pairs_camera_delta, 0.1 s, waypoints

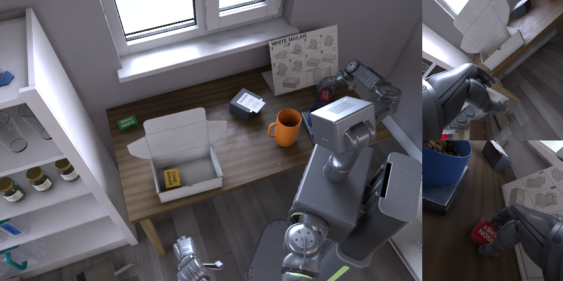R 565 -229 1657, 3 57 82, -98 -13 13, 49, tips 13 5 105, 18 65 106, 4 66 106, -10 64 102, -23 56 92. L -66 367 1083, 0 51 86, 33 81 -48, 44, tips 12 -11 105, 17 -67 105, 3 -68 105, -10 -68 102, -23 -70 91. Base. Camera 1261, -3 -57 -82

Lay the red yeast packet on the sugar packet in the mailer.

R: position x=+0 y=+0 z=-1 rotation rx=+0.1 ry=+0.3 rz=+0.4 grip=-18 thumb thumb_x=+0 thumb_y=+15 thumb_z=-1 index index_x=+0 index_y=-5 index_z=-1 middle middle_x=+0 middle_y=-4 middle_z=-1 ring ring_x=+0 ring_y=+0 ring_z=+0 little little_x=+0 little_y=+7 little_z=+0 | L: position x=+0 y=+0 z=+0 rotation rx=+0.1 ry=+0.6 rz=+0.2 grip=+1 thumb thumb_x=+0 thumb_y=+0 thumb_z=+0 index index_x=+0 index_y=+0 index_z=+0 middle middle_x=+0 middle_y=-1 middle_z=+0 ring ring_x=+0 ring_y=+0 ring_z=+0 little little_x=+0 little_y=+0 little_z=+0 | base forward=+0 left=-1 turn_left=+0.0
